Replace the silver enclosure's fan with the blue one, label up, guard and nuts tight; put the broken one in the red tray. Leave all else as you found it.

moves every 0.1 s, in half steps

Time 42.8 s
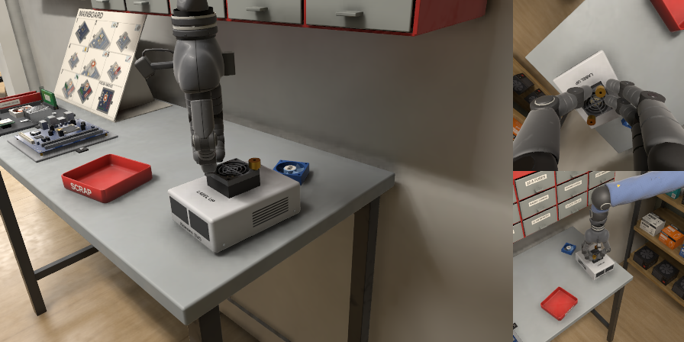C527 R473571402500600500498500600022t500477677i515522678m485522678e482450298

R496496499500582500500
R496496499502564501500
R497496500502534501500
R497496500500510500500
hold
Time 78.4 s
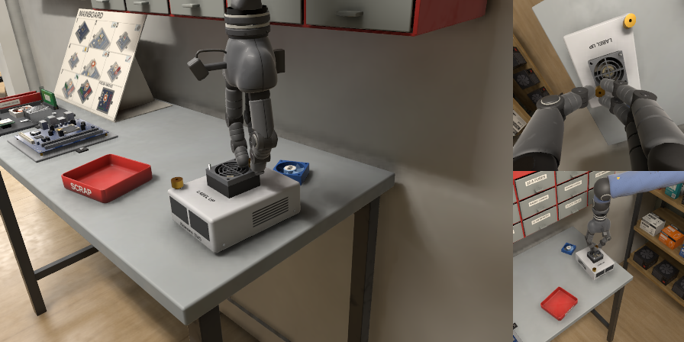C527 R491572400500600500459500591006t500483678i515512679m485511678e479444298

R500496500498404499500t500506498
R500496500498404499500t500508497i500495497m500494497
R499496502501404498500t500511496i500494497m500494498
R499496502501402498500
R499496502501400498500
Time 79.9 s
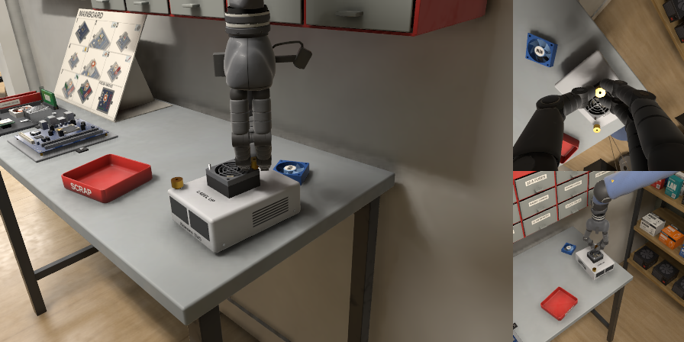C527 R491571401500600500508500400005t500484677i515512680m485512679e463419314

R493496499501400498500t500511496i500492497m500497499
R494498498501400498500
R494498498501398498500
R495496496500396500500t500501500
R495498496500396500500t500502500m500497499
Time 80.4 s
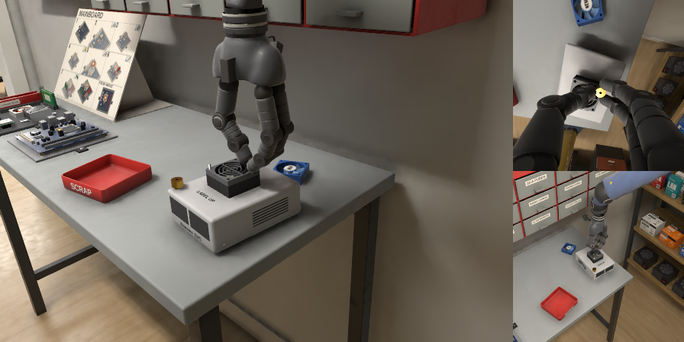C527 R490571401500600500586500449005t500484677i515511679m485513679e455411322

R495498496501404498500e495500512
R495496496501416498500t500505499i500494498m500498499e531528471
R498498496500442500500t500506498i500496498e542538465
R498498496500474500500t500508497i500497498
hold
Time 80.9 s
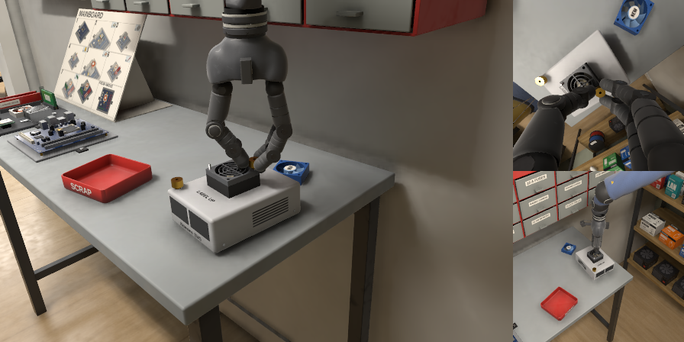C527 R490571401500600500600500501005t500485677i515512679m485513679e457413319

hold
Rt500501499
Ri500498500m500499500e515516494
R498496499t500499500i500499500m500499500e520522488
Rt500499500i500502500m500502500e520524488
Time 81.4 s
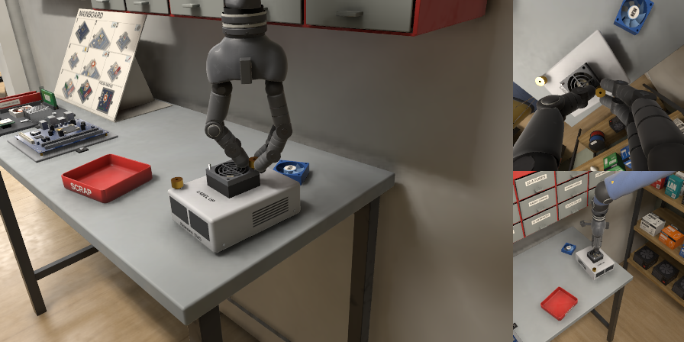C527 R490571401500600500600500500007t500484677i515513679m485513679e459415317

R498496499500506500500t500498500i500503500m500503500e520522488
R497496500500532500500t500497500i500505500m500505500e523526488
R497494500500560500500t500492499i500510499m500509499
R497496500499582502500t500494499m500507499
R499496502499594502500i500505499
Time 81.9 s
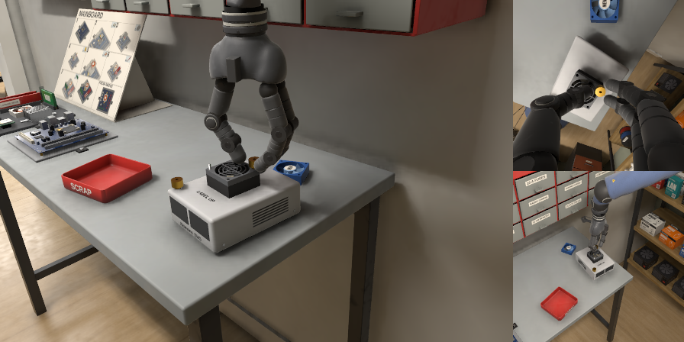C527 R490571401500600500588500453023t500477677i515522678m485521678e464420312

R499498502500598500500m500501500
R499496502500598500500
R500496500500600500500i500499500
R500496500500600500500t500501500
R498496499499598502500
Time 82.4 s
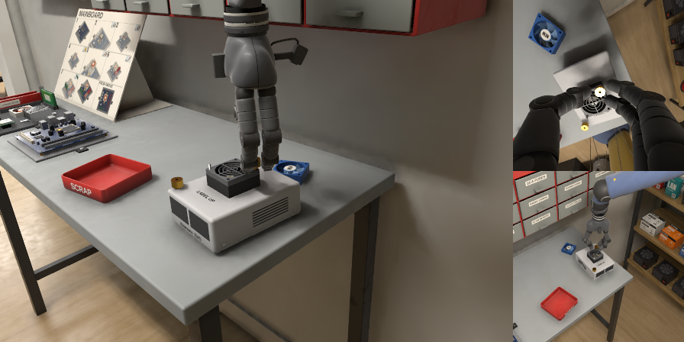C527 R491571401500600500515500401023t500476676i515522678m485522678e470429306

R500496500499592502500
R500498500500586500500
R500498497500586500500e514522493
R500496497500592500500
R500496497500598500500
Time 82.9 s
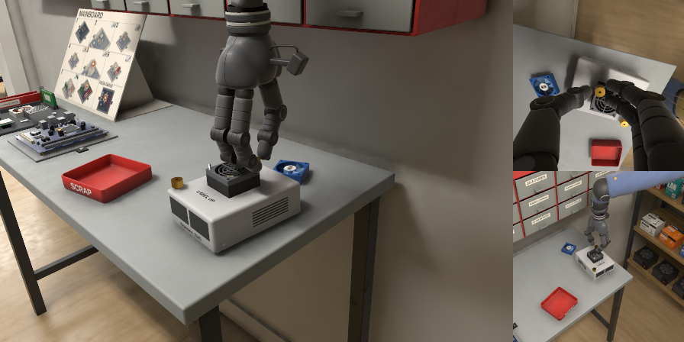C527 R491571401500600500435500424022t500477676i515522678m485522678e474435303

R500498497500600500500
R500498497499600502500
R497496497499598502500
R497496497500598500500
R495496496500600500500
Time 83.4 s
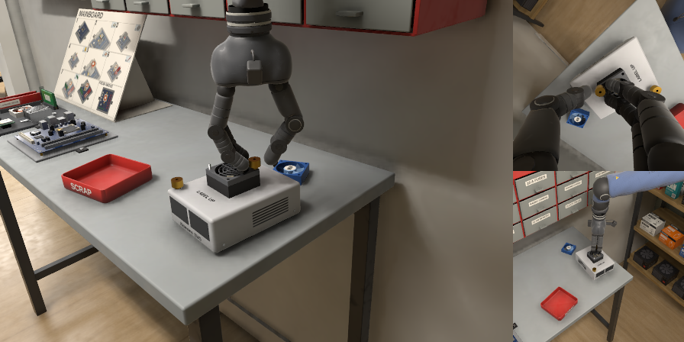C527 R491571401500600500400500508022t500477676i515522678m485522678e478442299

R497498495499600502500
R497498497499598502500
R497498497500596500500e515534492
R495498496500596500500
R495498496500596500500
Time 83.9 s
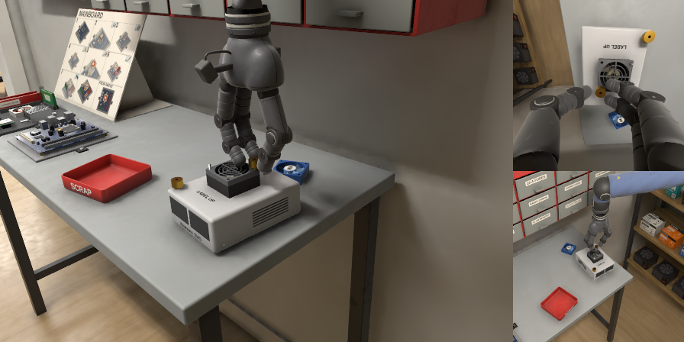C527 R491571400500600500446500584022t500477676i515522678m485522678e481449296

R496496499500594500500
R494496498502594501500
R494498498502596501500
R496496499499594502500
R494496501499586502500
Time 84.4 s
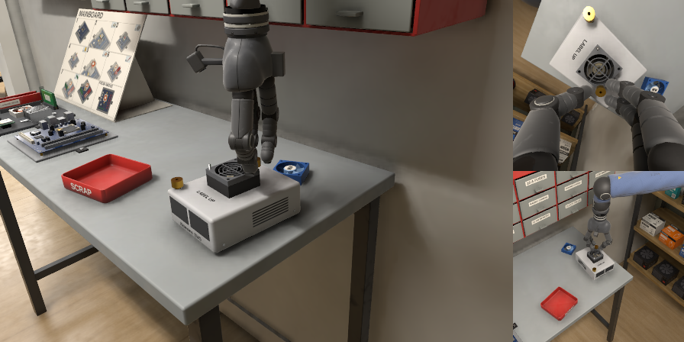C527 R490571400500600500531500595022t500477676i515522678m485522678e483453295

R494498501500572500500
R496498499500544500500
R498496499
hold
hold
Rt500507501i500495501m500495501
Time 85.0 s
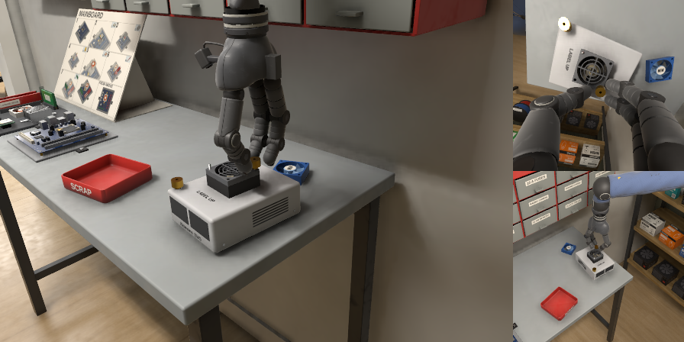C527 R490571400500600500555500584022t500477676i515522678m485522678e483454295

hold
Rt500508500i500495501
Ri500493499m500493499
Rt500505499i500493499m500493499
Rt500506498i500493499
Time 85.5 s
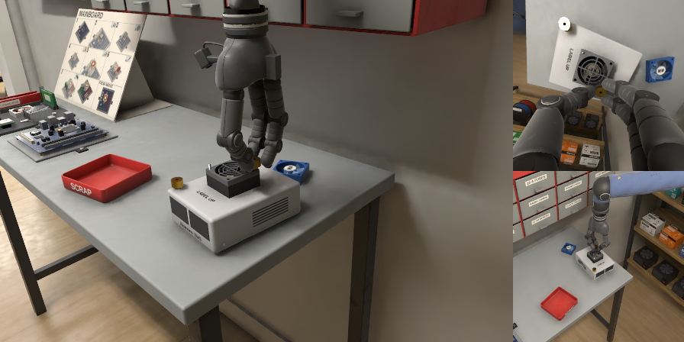C527 R490571400500600500555500584008t500484677i515515679m485514679e483454295

Rt500508497i500492498m500494499
Rt500509496i500491497m500492498
Rt500510496i500490496m500492498
Rt500511495i500489496m500491497
Rt500512495
Rt500513494i500490496m500491496
R498496499500496500500
R498496499500470500500
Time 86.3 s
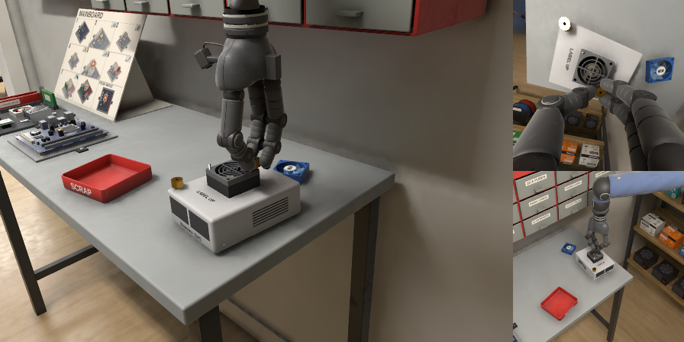C527 R490572400500600500554500584004t500485677i515512679m485511679e483454295

R498496499501440498500e493480505
R500496500501418498500e481454513
R500496500501410498500
R500494500501406498500t500501500i500498499m500500499
R500496500500402500500t500502500i500497498
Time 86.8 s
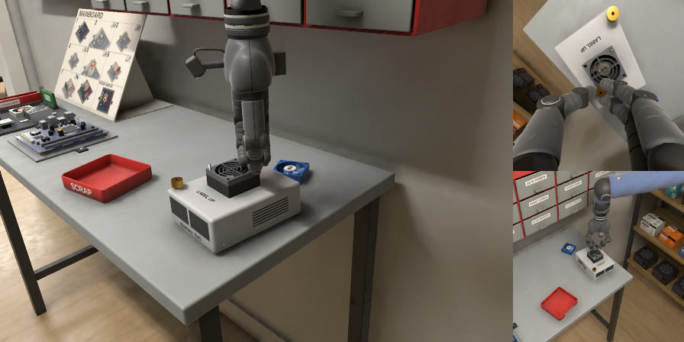C527 R491572400500600501483499599004t500485677i515512679m485511678e480446297

R499496502498400499500t500503500i500495498
R499496502500400497500t500506499i500493497m500499500
R499496502501402498500t500508498i500492497
R499496502501402498500t500510497i500491497
R497496500501402498500
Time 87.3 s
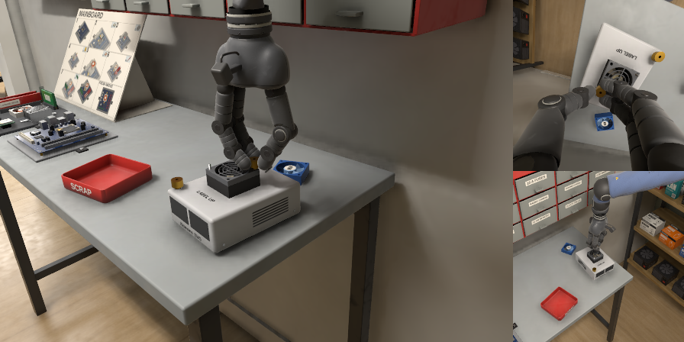C527 R492571400500600500411500545005t500485678i515512678m485512679e476438301

R496496502501406498500
R496496502500410500500t500502498i500498500
R496496502500412500500t500503497i500497499m500499500e497494513
R496496502501410498500i500496498
R497498500501406498500t500506496i500495497
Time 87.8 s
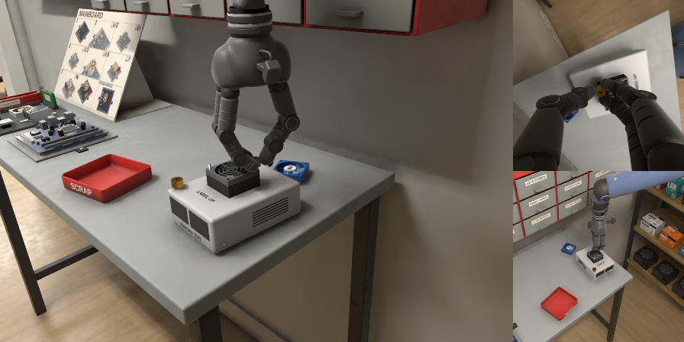C527 R492571401500600500408500462006t500484677i515512679m485512679e473432304

R494496501500402497500t500507496i500494497
R494496501500400497500t500509496i500494497
R494496501501400498500
R496496499500402500500
R496496499501402498500
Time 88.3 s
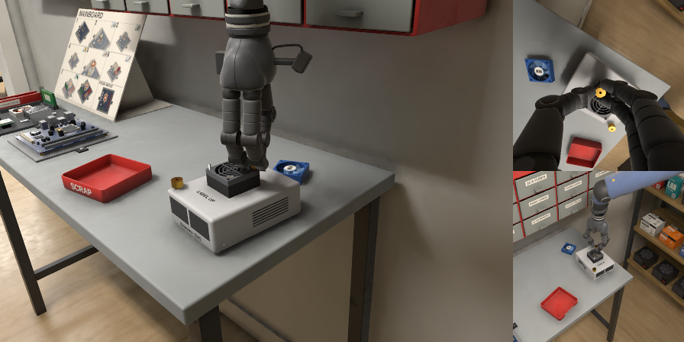C527 R491572401500600500476500403005t500484676i515512678m485512679e466423311

R494496498501400498500t500503501i500498500
R494496498501396498500t500505502i500497501
R494496498501396498500i500496501
R495496496501396498500t500507500i500494500
R498498496501396498500t500507497i500492497
